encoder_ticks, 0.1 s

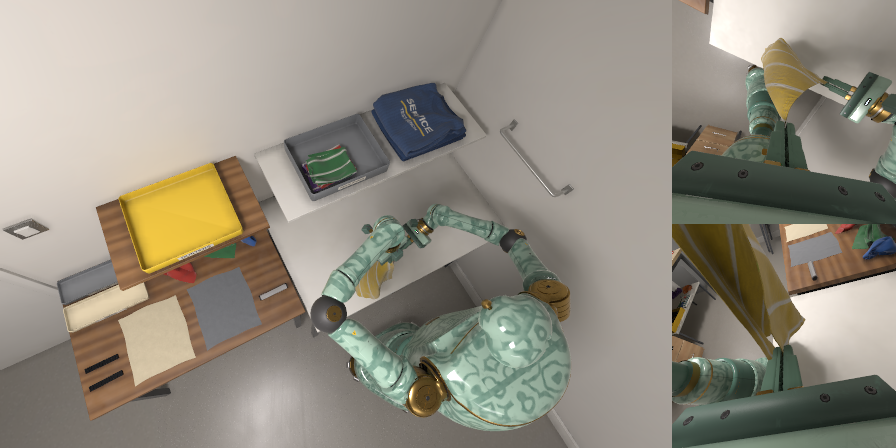R joints 47 36 -56 93 117 -76 -31, 439 -59 1039, -8 75 -66, 100 4 -8, 2. L joints 112 28 -100 101 150 -97 109, 391 64 1229, -18 -16 -97, 18 -97 13, 2. Torso joints 468. Base. Camera 212 473 2344, 31 -25 -92, -49 -87 7
2586,2452,1406,3107,3376,1178,1693,2,3323,2363,911,3196,3753,943,3288,2,468,0,0,2048

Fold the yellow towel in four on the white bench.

2607,2479,1389,3147,3372,1157,1748,3,3324,2358,920,3217,3740,912,3237,3,468,0,0,2048
